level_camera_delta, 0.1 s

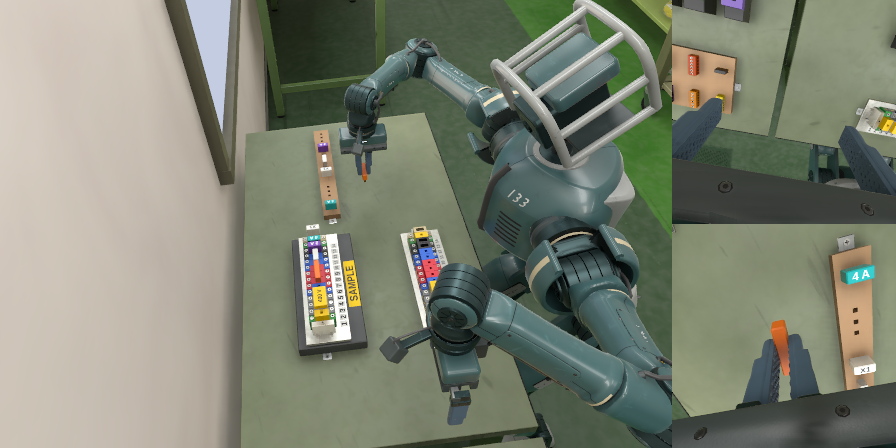R 7 920 1044, 0 100 1, -100 0 -8, 10. L 109 749 382, 0 100 1, -8 -1 100, 110. Base. Camera 1028, -5 73 68, 100 7 0

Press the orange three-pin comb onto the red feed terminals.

R525500448499500499490 L500500500 B500500500
